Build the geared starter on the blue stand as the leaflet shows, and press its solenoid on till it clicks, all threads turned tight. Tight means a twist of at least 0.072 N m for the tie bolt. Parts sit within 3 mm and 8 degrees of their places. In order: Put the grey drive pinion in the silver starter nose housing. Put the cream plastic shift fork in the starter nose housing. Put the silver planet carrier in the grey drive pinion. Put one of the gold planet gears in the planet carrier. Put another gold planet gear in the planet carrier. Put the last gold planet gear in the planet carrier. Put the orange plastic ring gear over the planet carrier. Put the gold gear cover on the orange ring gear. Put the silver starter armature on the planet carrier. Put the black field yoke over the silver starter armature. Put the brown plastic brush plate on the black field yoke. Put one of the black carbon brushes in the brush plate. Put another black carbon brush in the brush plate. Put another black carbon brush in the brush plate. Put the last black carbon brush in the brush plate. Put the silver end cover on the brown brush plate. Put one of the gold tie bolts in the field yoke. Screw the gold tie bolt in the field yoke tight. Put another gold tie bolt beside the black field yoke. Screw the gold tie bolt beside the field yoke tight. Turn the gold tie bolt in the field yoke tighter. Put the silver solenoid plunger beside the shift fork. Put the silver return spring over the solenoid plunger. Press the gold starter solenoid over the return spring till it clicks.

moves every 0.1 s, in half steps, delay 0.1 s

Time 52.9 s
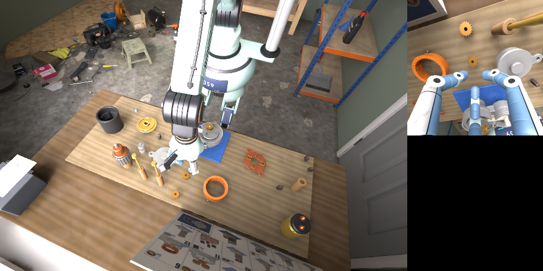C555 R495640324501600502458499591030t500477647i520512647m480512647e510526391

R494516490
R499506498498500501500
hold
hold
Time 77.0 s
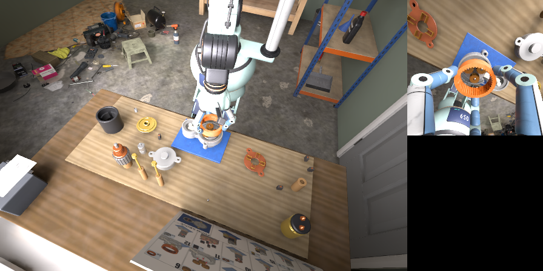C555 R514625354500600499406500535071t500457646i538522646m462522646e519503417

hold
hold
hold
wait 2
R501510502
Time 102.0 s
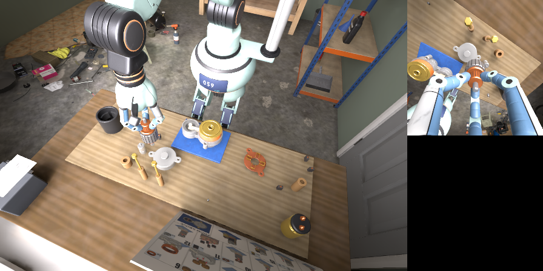C555 R470606339500600499406500535021t500482646i516510646m484509646e505509412

R598470533
R600470533
R600472533
R598474533
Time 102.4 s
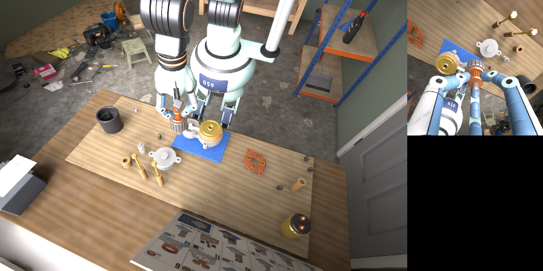C555 R489601346500600499406500535021t500482646i516510646m484509646e515501422

R590480530
R578486526m530484479
R550500516501500497500
R523510508
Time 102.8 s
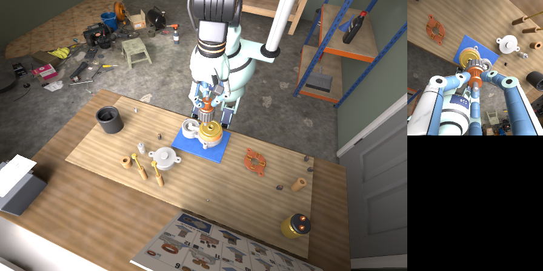C555 R511597353499600499406500535021t500482646i516510646m484509646e520497431

R507508501
hold
hold
hold
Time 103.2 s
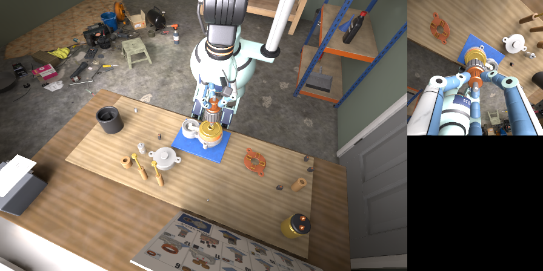C555 R514600354500600500406500535021t500482646i516510646m484510646e521497431

hold
hold
hold
R501504502498500501500
R502512504496500502500
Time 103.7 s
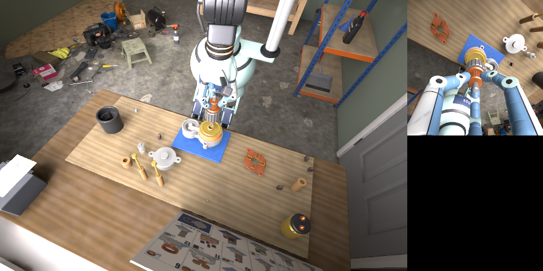C555 R514600354500600500406500535021t500482646i516510646m484510646e521497431

R502508504496500502500
hold
hold
hold
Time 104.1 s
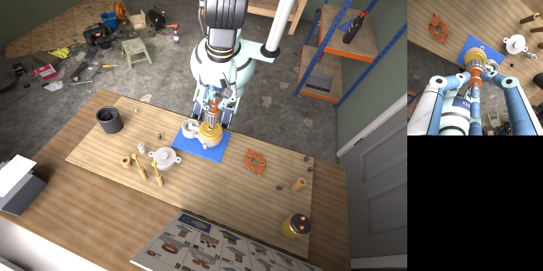C555 R515602355500600498406500535021t500482646i516510646m484510646e521497431

hold
R500500500
R500504500
R498506501
R498504501
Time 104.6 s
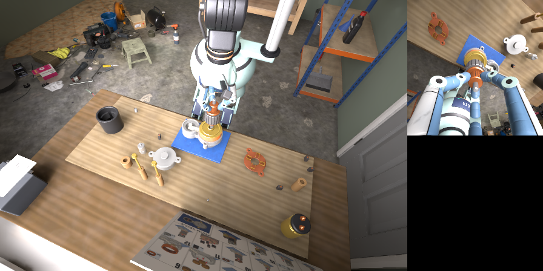C555 R515603355500600498406500535021t500482646i516510646m484510646e521497431

R501504502
R501504502
R501506502
R500506500
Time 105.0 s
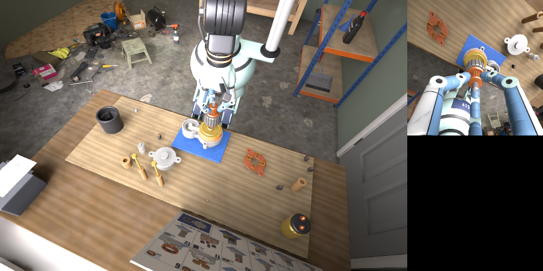C555 R514606355500600498406500535021t500482646i516510646m484510646e521497430

R500506500
R500504500
R501504502
R501504502
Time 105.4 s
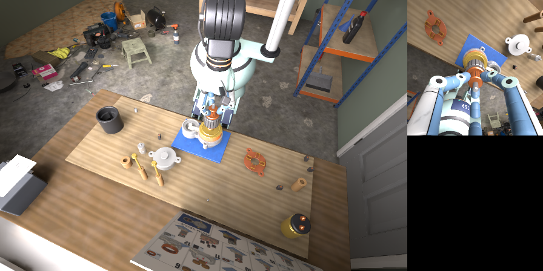C555 R514608355500600498406500535021t500482646i516510646m484510646e520498428

R500504500
R500504500
hold
hold
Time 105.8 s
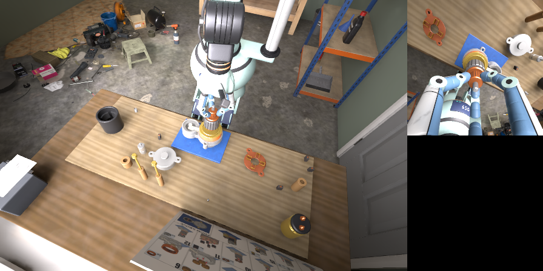C555 R514610355500600498406500535021t500482646i516510646m484510646e520498427

hold
R500500500t500512494i484490491m516491491
Rt500499500i499500500m501500500
Rt500498500i502501500m498501500
Rt500498500
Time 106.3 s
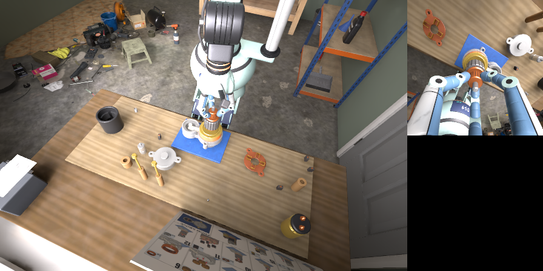C555 R514610354500600498406500535023t500481646i517510647m483510646e520498427

Rm499501500
hold
R501492502i500501500
R501476502
R500466500
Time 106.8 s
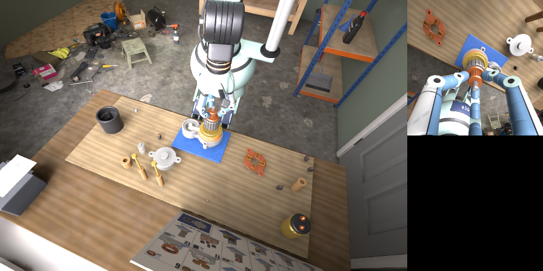C555 R514610355500600498406500535027t500478646i519511646m482511646e520498427

R500466500i501500500m499500500
R500476500t500499500m499501500
Rm498501500
hold
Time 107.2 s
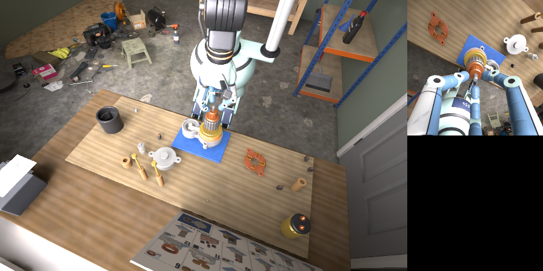C555 R515603355500600498406500535028t500478646i519512647m481511646e521497431

Rt500499501
hold
hold
R494484500t500488500i511506500m490506500
R484468502t500476500i521512500m479512500
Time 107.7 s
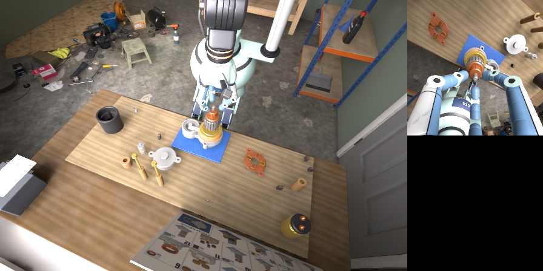C555 R514603355500600498406500535031t500476647i520512647m479512646e521497431

R457470507t500473500i524514500m476514500
R432486513
R413504514
R405520515
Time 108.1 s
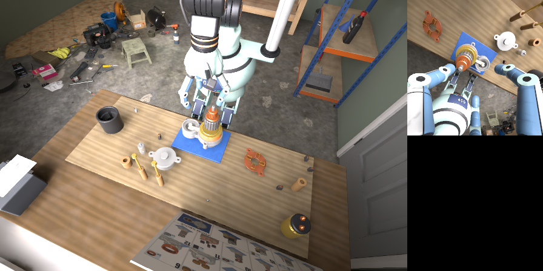C555 R503598357500600498406501535085t500449647i543525647m456526647e520496434

R403532516501500502500
R405538517
R405540517
R405540517501500502500
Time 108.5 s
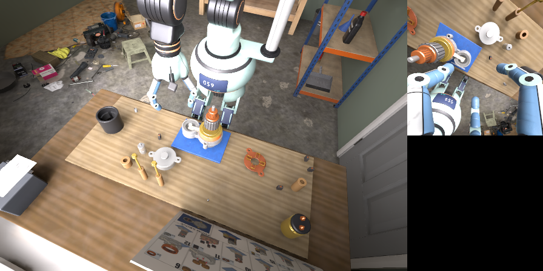C555 R483605360500600498406501535089t500448647i545526647m454527646e515498430

R405540517
R405540517
R405540517501500502500
R405540517
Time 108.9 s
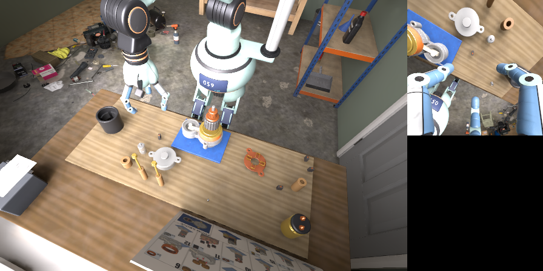C555 R462613364501600499406501535089t500448647i545526647m454527646e506502424

R405538515
R407538516502500504500
R405540517
R407540516501500502500
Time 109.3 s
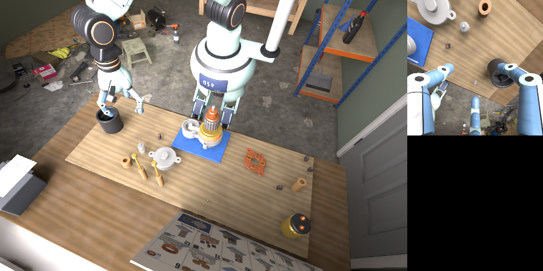C555 R441622368500600499406500535089t500448647i545526647m454527646e494509418

R415536515
R427530512
R447522509501500502500
R467514505
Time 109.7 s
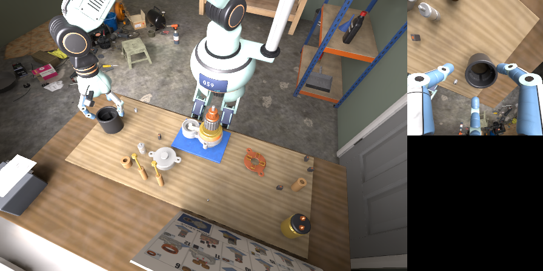C555 R424629370500600500406500535089t500448647i545526647m454527646e482518415

R484506502
hold
hold
hold
hold
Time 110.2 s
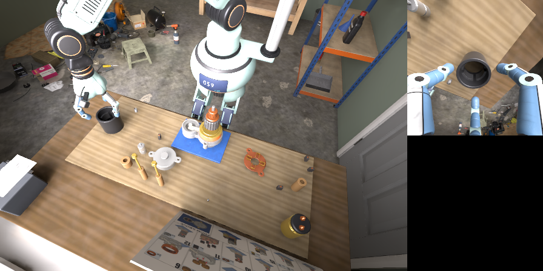C555 R421630371500600500406500535089t500448647i545526647m454527646e479520415

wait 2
R504516500
R506532500
R504536498
R502532499
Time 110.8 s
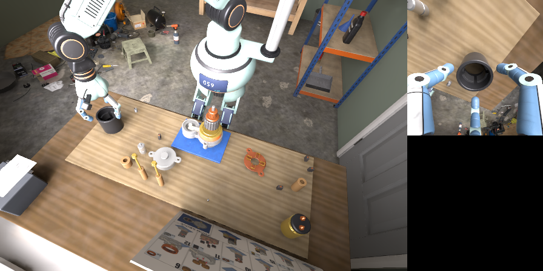C555 R422633371500600500406500535089t500448647i545526647m454527646e478521414

R500520500
hold
hold
hold
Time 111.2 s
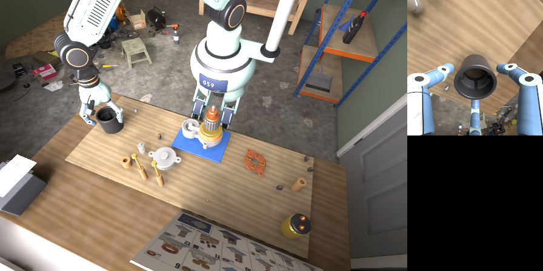C555 R422638371500600500406500535089t500448647i545526647m454527646e477523413

Rt500504500i496497500m504497500
hold
Rt500504500i496497500m504497500
Rt500505500i496498500m504498500
Rt500505500i496498500m504498500
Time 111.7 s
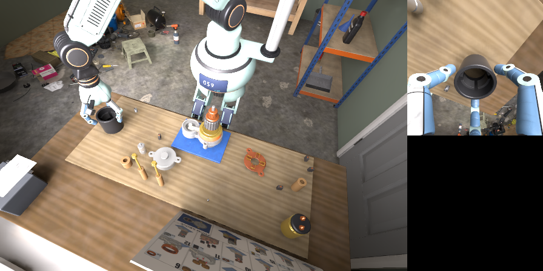C555 R422638371500600500406500535080t500452647i542524647m458524646e477523413

Rt500505500i496498500m504498500
Rt500505500i496498500m500501500
Rt500505499i494496499m506496499
Rt500515496i481489495m520488495
Rt500525493i469482489m532481489
Rt500527491i466481486m535480487
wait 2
R504482500
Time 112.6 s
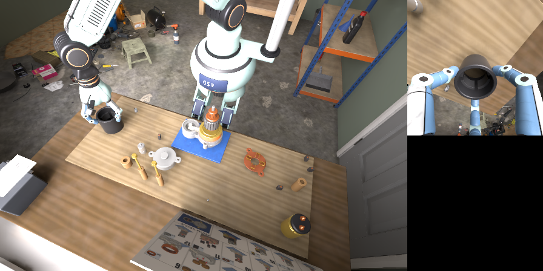C555 R422638371500600500406500535071t500458646i537522646m461522646e477523413

R514464498
R537446491
R563434489
R578432485
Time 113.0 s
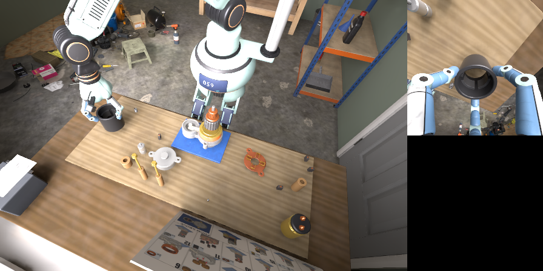C555 R424634370500600500406500535071t500458646i537522646m461522646e481519414

R585436485
R588438483
R589440485
R591440484
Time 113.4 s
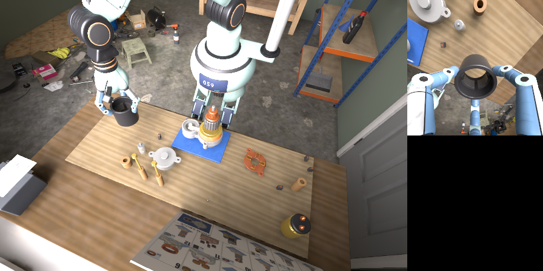C555 R444619367499600500406499535071t500458646i537522646m461522646e495509419

R590442483
R590442483
R589442485
R591440484
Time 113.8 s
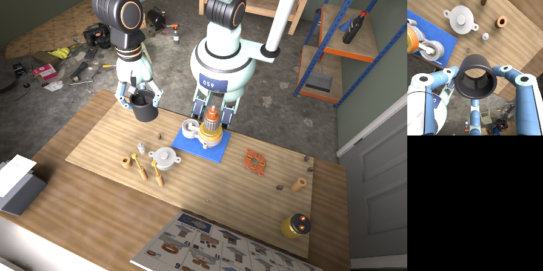C555 R463608363499600500406499535071t500458646i537522646m461522646e507501425

R591442484
R590440483
R590440483
R590442483t500526492i467480486m535482486
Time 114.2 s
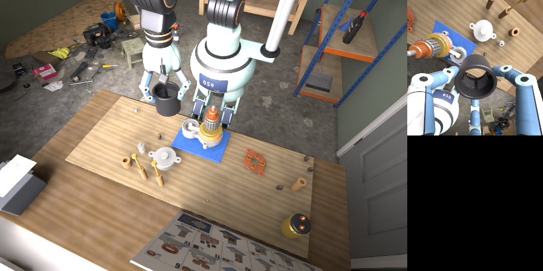C555 R483596360499600500406499535071t500458646i537522646m461522646e515497432

R591444484
R591448484
R590456483
R574482485
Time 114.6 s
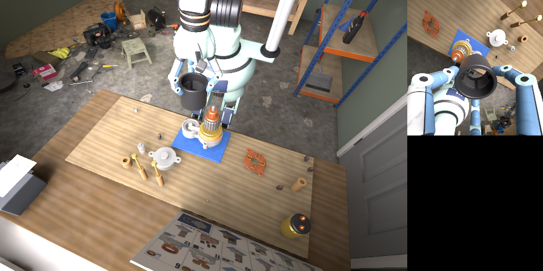C555 R500586357498600500406498535071t500458646i538522646m462523646e520495437

R552510490
R526532496
R506542500
R500538500
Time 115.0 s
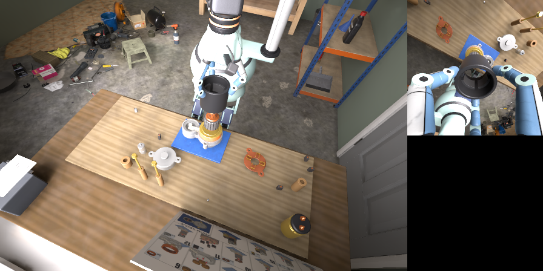C555 R514587354499600500406499535071t500458646i538522646m462523646e521495436

R500528500499500498500
R501514502i466482486m534481487
hold
hold
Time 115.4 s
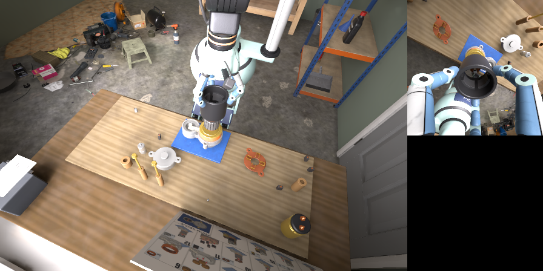C555 R515594354500600500406500535071t500458646i538522646m462523646e521496433

hold
hold
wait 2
R500508500
R500524500
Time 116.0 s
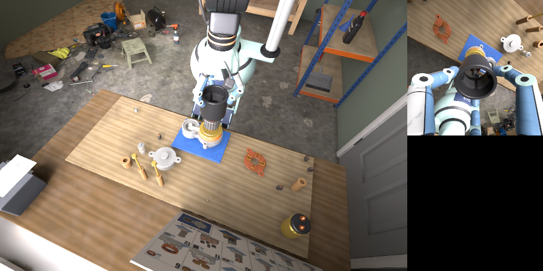C555 R514594354500600500406500535071t500458646i537522646m461523646e521496433

R500538500
R500546500
R501550502
R501546502
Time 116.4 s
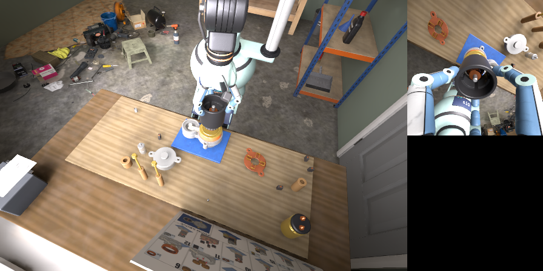C555 R515603354500600500406500535071t500458646i537522646m461523646e521497429

R501536502
R501522502
R501508502
hold
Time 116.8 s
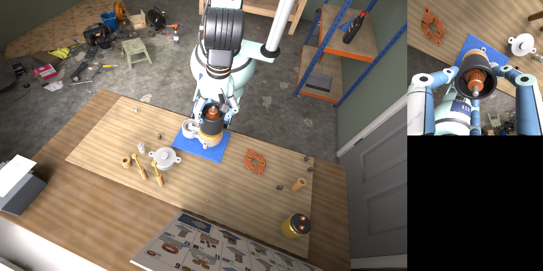C555 R515613354500600500406500535071t500458646i537522646m461523646e520499425

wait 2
R500496500i467480487m533480487
R500498500
R498502501
R498504501
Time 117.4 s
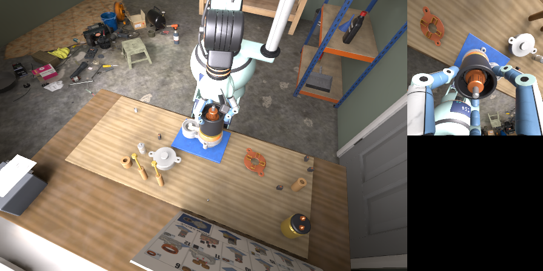C555 R515613354500600500406500535071t500458646i537522646m461522646e520499424

R501502502
R501502502
R500500500
hold
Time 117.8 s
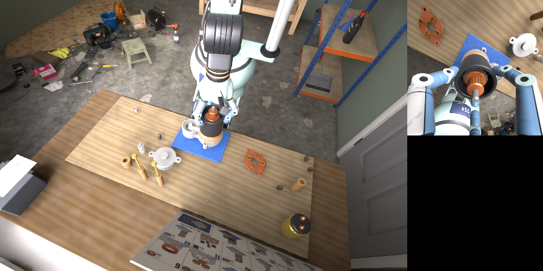C555 R515615354500600500406500535071t500458646i537522646m461522646e520500423

R500494500
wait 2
R500500500t500514497i482490496m518490496
Rt500499500i500500501m500500501
Rt500498500i502501500m498501500
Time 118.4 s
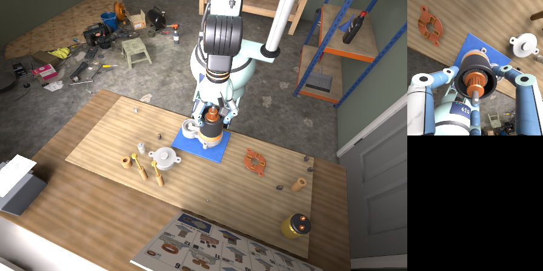C555 R515616354500600500406500535071t500458646i537522646m461522646e520500423

Rt500496500i503502500m497502500
Rt500497500i503502500m497502500
hold
Rt500498500i502501500m500501500
Rt500498500
R501492502
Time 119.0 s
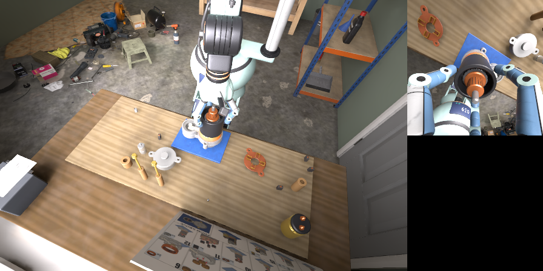C555 R515615354500600500406500535081t500453646i542524647m457525647e520500423

R501480502
R500466500
R500458500
R500460500
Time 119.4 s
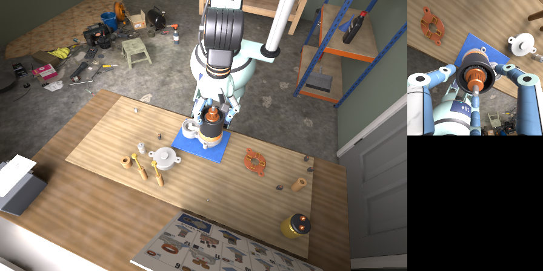C555 R515611354500600500406500535082t500451646i542525647m458525647e520499425

R500468500
R500480500
R500492500
hold
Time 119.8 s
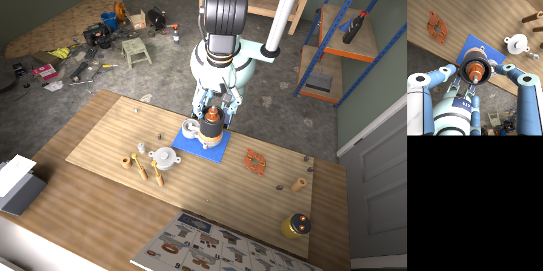C555 R515604354500600500406500535082t500451646i542525647m458525647e521497429

hold
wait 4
R500502500
hold
hold
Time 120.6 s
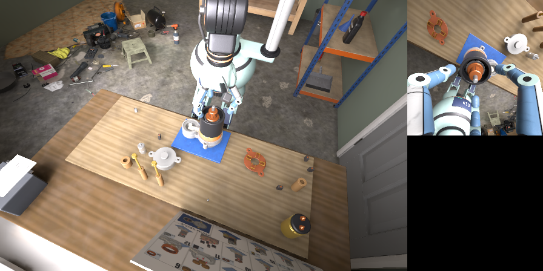C555 R515604354500600500406500535082t500451646i542525647m458525647e521497429

hold
R512498493t500498500i501500500m499500500
R528498484
R547510477500502500500
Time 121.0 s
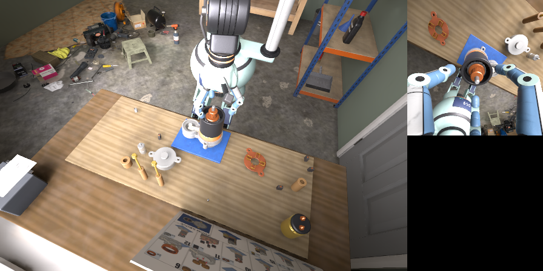C555 R516604353500600500406500535083t500450646i543525647m457525647e521498428

R561526471500504500500
R572538464500506500500
R577544462500506500500
R577546462499506498500
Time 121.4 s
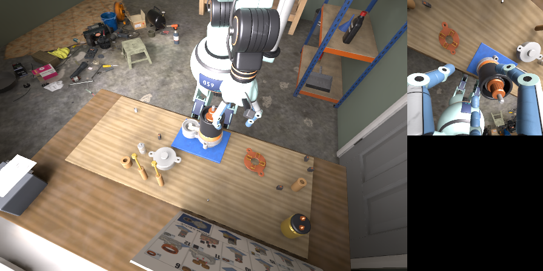C555 R530610346499600500408499538084t500449646i543525647m457525647e524501421

R577548462497504499500
R574552463497504499500
R571558467499504498500
R565566469499504498500
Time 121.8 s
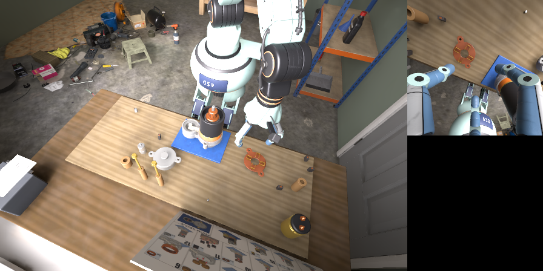C555 R545620339499600500409499541084t500449646i543525647m457525647e530508409

R555570471499504498500
R541570479
R527566487497502499500
R513552495
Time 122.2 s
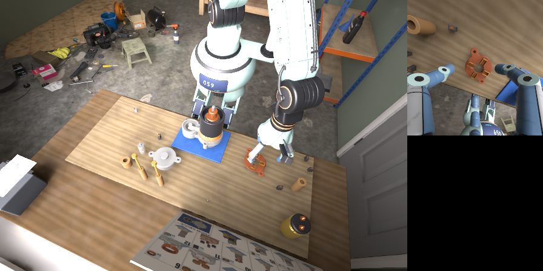C555 R558636333499600500410499544084t500449646i543525647m457525647e537518397

R504534498
R500516500
R498504501500500500500
hold
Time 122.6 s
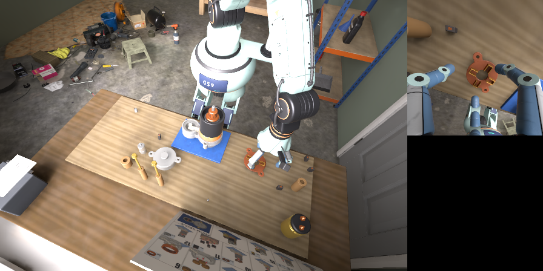C555 R559643332499600500410500544084t500449646i543525647m457525647e539522393

hold
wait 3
R501514497500502500500
R500530496500506500500
R500534496
